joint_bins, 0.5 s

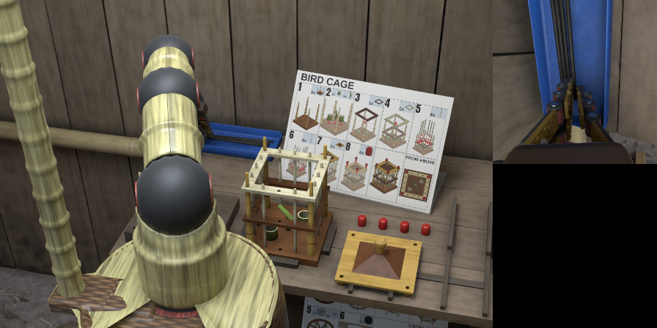R joints -18 75 14 41 -29 28 137, 907 228 37, 46 -8 -89, -88 7 -46, 6. Torso joints 374. Base. Camera -889 -359 1261, 79 20 -58, 22 -97 -4

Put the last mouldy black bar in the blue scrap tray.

130 135 114 137 136 122 121 40 128 128 128 128
